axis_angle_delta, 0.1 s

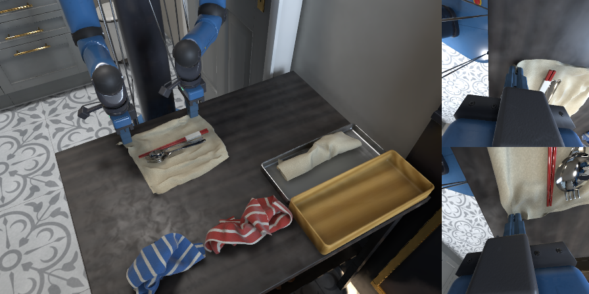R 355 -227 26, 0 0 -100, 100 0 0, 1. L 345 0 26, 0 0 -100, 100 0 0, 4. Base. Camera 1106 -290 790, -58 30 -76, 46 89 -1

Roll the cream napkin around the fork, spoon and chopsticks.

right position: 0.4 0.0 1.0; gripper: 0.5
left position: 0.6 0.1 1.2; rotation: 0.95 0.31 0.08 0.1; gripper: 0.6
base: 0.0 0.0 0.0
